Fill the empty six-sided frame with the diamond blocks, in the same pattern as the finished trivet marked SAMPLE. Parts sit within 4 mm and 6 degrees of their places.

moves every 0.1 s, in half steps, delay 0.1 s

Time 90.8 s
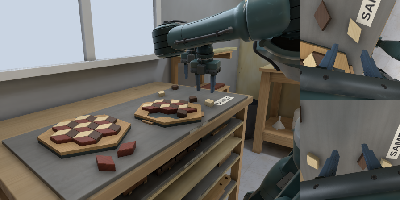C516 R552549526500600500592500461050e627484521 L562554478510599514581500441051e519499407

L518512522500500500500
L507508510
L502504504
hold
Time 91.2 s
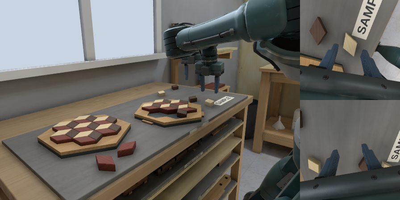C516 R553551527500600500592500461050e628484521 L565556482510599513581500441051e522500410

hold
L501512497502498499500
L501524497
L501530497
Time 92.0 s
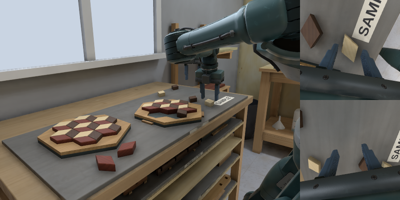C516 R553550527500600500592500461050e628483521 L566565482510598514582500443051e522503409

L500512500
hold
R500500500500502500500
hold
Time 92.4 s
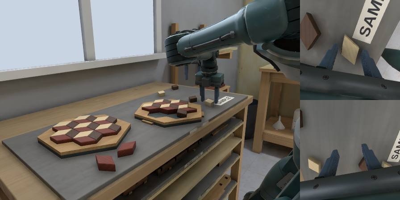C516 R553550526500600500592500461050e627483521 L566567482510598514582500443051e523505409

hold
L500500500500500500460
L500500500500500500460
L500500500500500500460
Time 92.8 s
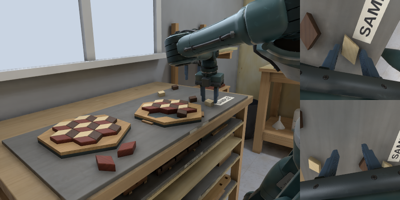C516 R553550526500600500592500460050e627483521 L566567482510598514582500443040e523505409

L500500500500500500464
L500498500
L500488500
L499474498
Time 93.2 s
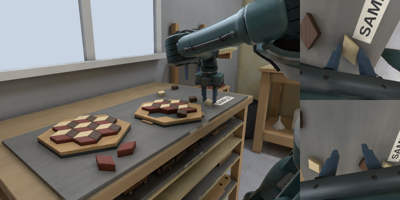C516 R553550526500600500592500460050e627483521 L566566482510598514582500443035e523504409

L492462493500506500500
L481454485500512500500
L466454470500518500500
R500500496500498500500 L452460457500522500500
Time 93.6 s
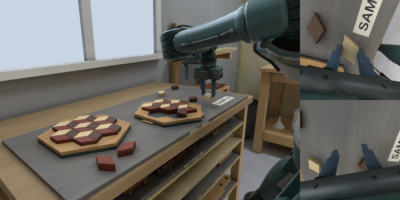C516 R553550526500600500592500460050e627483521 L563558479511598514578500438035e520501408

R496502475500490500500 L438470447499524498500
R491506448500480500500 L430480440499524498500
R487510421500470500500 L426490437500524500500e446490432
R485514404500464500500 L426498437498526501500e452490430
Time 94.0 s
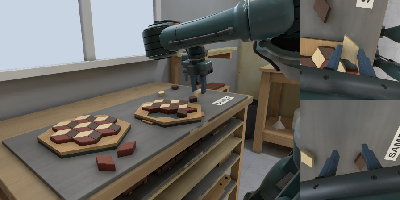C516 R551552516500600500596500474050e626483521 L547552465514598512564500423035e505498392

R486516410500464500500 L429502438498526501500e460494433
R489516424500468500500 L429504438500524500500
R492514450498476501500 L430506440500524500500
R497512472497486499500 L433510443498524501500
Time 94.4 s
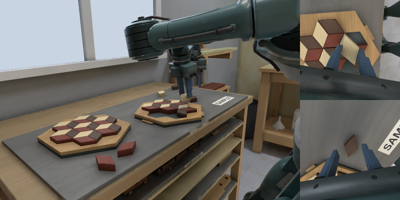C516 R549555499500600500600500497050e620484520 L531553452516598509548500412035e497497376

R499506489500494500500 L446512454498522501500
R501502497500498500500 L458514463500520500500
R500500500 L473512476500516500500
L486510487498510501500
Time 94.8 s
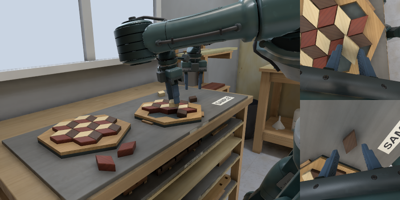C516 R549556498500600500600500500050e619485520 L522556443517598507534500406035e494498367

L493506495
hold
hold
hold
R500510500 L499510498501502502500
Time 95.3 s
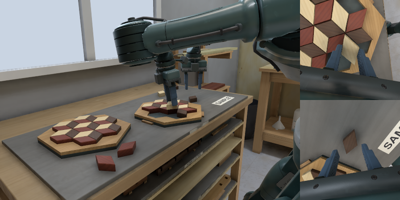C516 R548556498500600500600500500050e619485520 L521556443517598505533500406035e494498367

R500522500 L498518496
R502530499500502500500 L498520496
R502534499 L500518500
R500534500 L502516504
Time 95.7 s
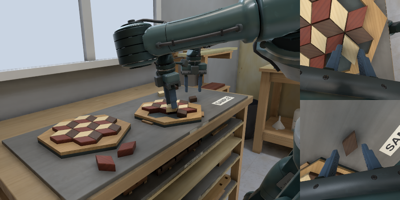C516 R549560498500600500600500499050e619486520 L521559442516599506532500405035e494500366

R498530501 L503514505
R500520500 L502512504
R500512500 L500508500
hold
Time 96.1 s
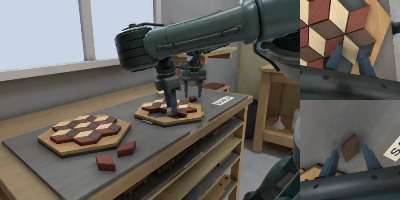C516 R549566498500600500600500499050e618489520 L521563443516599506532500405035e495501367

hold
hold
R500500500500500500460 L500500500500500500510
R500500500500500500460 L500500500500500500506
R500500500500500500460
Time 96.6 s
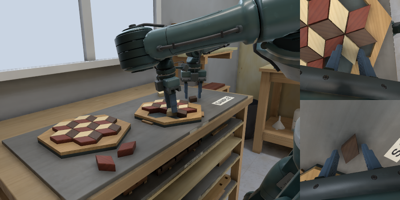C516 R549567498500600500600500499045e618490520 L521563443516599506532500405043e495502367

R500500500500500500460
hold
hold
R500492500 L500496500
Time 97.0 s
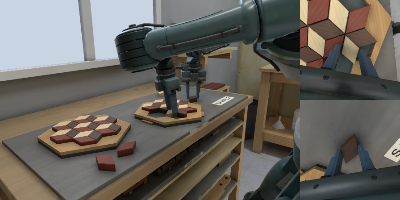C516 R549567498500600500600500499034e618490520 L521563443516599506532500405041e495502367

R500482500 L500486500
R497468495500496500500 L497476495e494480494
R492456484500490500500 L493468486501500502500
R479452468500480500500 L484466470499498503510
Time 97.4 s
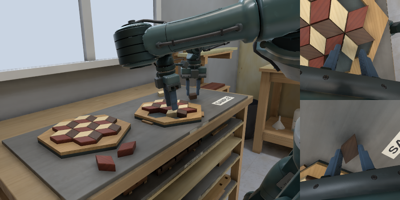C516 R548562497500600500600500501034e618488520 L520559442516599506532501405041e494500366

R464456449500472500500 L472468451497498504500
R451464433500468500500e434480483 L461474435498498505500
R443474422502466499500 L453482421498498505500
R438486413500466500500 L451490415497498506500
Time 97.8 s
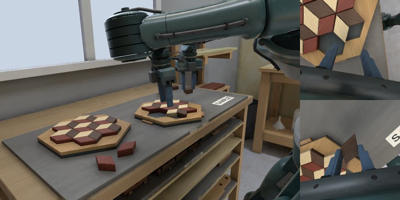C516 R538552483500600500597500526034e604483516 L512552428512599505534501406051e491494351

R437496411500466500500 L450498414497498506500
R438500413501466502500 L451500415497498506500
R438502413499466503500 L450500414497498504500
R439504415498466501500 L450500414497498504500
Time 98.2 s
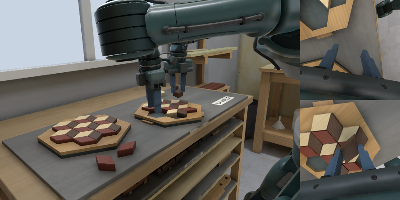C516 R526552465500600501588500547034e590484509 L503552411508600504535501406051e492493337

R441506418500466500500 L451502415497498506500
R448508428500468500500 L451504417497496506500
R457512441499470503500 L455508420497496506500
R470514460499476503500 L460510428
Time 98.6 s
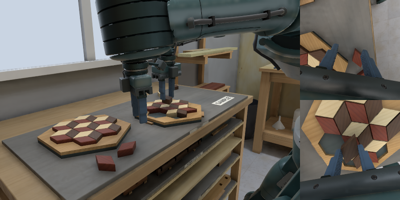C516 R514553448500600500574500568034e575486495 L492553393504600502537501407051e497491319

R483512477500484500500 L466512444497498504500
R492508489500490500500 L474512459497498504500
L487512475497498504500
L494510489
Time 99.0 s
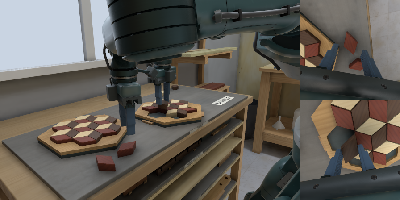C516 R511556443499600500565500576034e570488489 L485556381501600500538500408051e503490309

L498504496
R500500500
hold
hold
R498510501 L498510501500502500500
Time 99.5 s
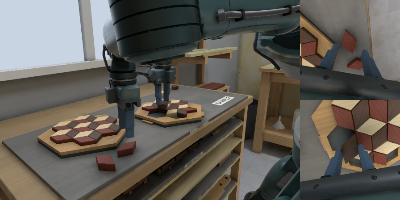C516 R511556443499600500566500575034e570488489 L485556381500600500539500408051e503490308

R496520502 L499522503
R498522501 L499532503
R500520500 L499536503500502500500
R502516499 L498534501
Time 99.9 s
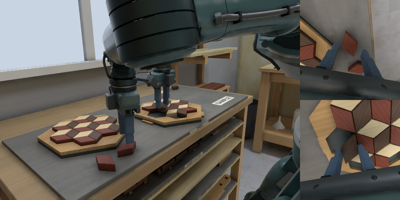C516 R510559443500600500566500575034e570490489 L485561381500600500538500407051e502492309

R503514501 L500528500
R501512502 L500520500e496496505
R501510502e500500500 L500512500e496496505
R500504500
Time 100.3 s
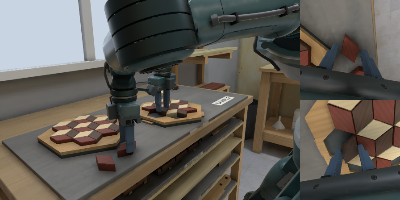C516 R511563443499600500566500575034e570492489 L485567381500600500537500407051e502493310

hold
hold
hold
R500500500500500500510 L500500500500500500460
R500500500500500500506 L500500500500500500460
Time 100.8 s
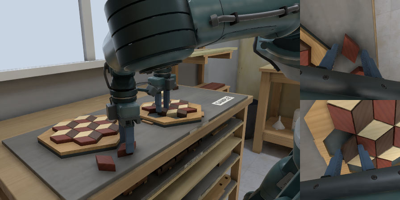C516 R511563443499600500566500575034e570491488 L485567381500600500537500407051e502493310

L500500500500500500460
L500500500500500500460
hold
hold
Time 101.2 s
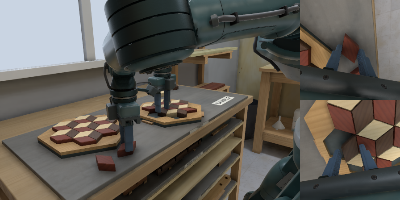C516 R511563443499600500566500575040e570491488 L485567381500600500537500407035e502493310

hold
R500492500 L500490500
R501482502 L501476502
R501470511500504500500 L506462508498508501500
R501466524499510498510 L514454518498516501500
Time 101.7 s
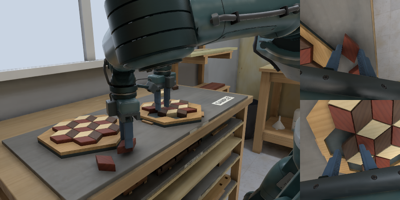C516 R511559444499600500567500575040e570489490 L485562382500600500535500406035e502492310

R501466545499514498500 L525454534500526500500
R501470565500518500500 L536458551500534500500
R503478582500520500500 L547470563499538498500
R505486595500522500500 L551480570499538498500
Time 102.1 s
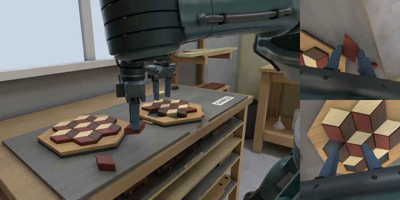C516 R511553455500600500574500567050e574486494 L491554390500600500515500401035e499490314

R502494598500522500500 L553492574500538500500
R503498596500520500500 L555498575500538500500e475500577
R504500597500520500500 L555500575502538499500
R504500597500520500500 L553500574502538499500
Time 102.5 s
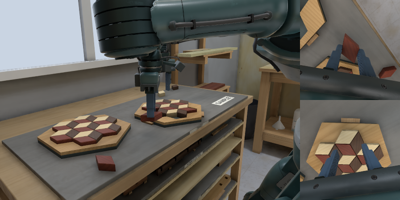C516 R511552476500600500584500554050e581486502 L503552406500600499486499401035e493491330

R502502598500520500500 L555502573500538500500
R501502597500520500500 L555504573500536500500
R502502598500520500500 L553506569500536500500
R504502597500520500500 L548508565500538500500
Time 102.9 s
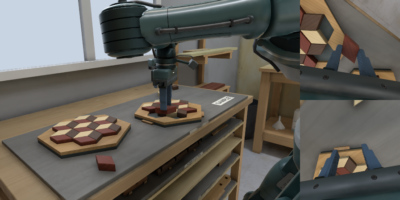C516 R512552501500600499592500539050e587487506 L516553424500600499456499410035e491493354

R504504593500520500500 L541510555500536500500
R502508585502520499500 L530512543500530500500
R502512572502518499500 L519512526502522499500
R500512556500516500500 L510512515502514499500
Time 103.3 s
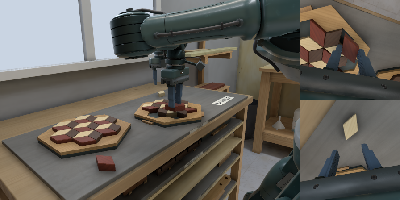C516 R513554520501600499597500525050e586489506 L523556434500600499436499423035e493495365

R499512537501514502500 L506508506500508500500
R499512519503508501500
R500506509
hold
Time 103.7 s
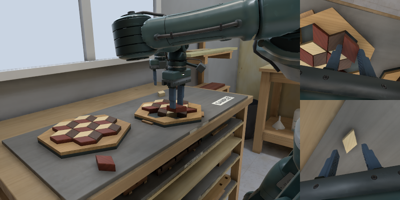C516 R513556525500600499598500518050e584490504 L524557434500600499433499425035e493496366

R500500500
hold
R500502500
R500510500 L499506498
R500520500500498500500 L500512496501498497500
R501530502500496500500 L501516497
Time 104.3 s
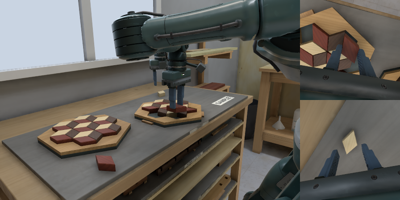C516 R513557525500600500598500518050e584491504 L524557434500600499434499425035e493496366

R498534501500496500500 L500518500e501500502
R500534500 L499518503e501502502
R500528500 L499514503
R500520500 L501512502
